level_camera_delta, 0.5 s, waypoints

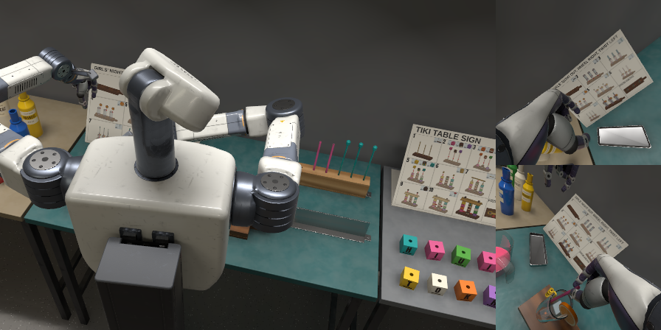R -210 1053 1070, -9 100 3, -21 -5 98, 0, tips 15 37 124, 16 54 126, 6 44 67, -10 41 60, -21 40 55. L -438 967 1222, 0 100 0, -24 0 -97, 27, tips 15 -18 124, 15 -76 126, 7 -44 74, -10 -40 66, -21 -39 59. Base. Camera 1281, 5 71 70, 100 -7 0

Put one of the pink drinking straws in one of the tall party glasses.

R500507500500500500500t500503499i500496499m500500499r500500500l500500500 L500500500500500500499t500500500i500499500m500500499r500500500l500500500
